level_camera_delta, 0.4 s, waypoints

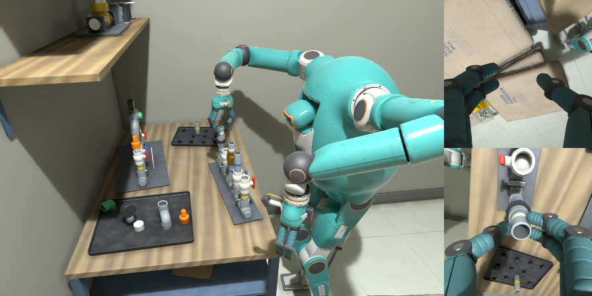R -15 545 1140, -5 100 -2, -92 -6 -40, 19, tips 0 -17 143, 12 19 146, -12 20 146. L 160 602 562, 0 100 1, 51 -1 86, 48, tips 0 33 145, 12 -32 146, -12 -32 147. Base. Camera 745, -1 49 87, 100 3 0

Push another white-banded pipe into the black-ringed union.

R496477511500500500518t500489502i500509501m500507501 L500500500500500500499t500500500i500500500m500500500 B500500500
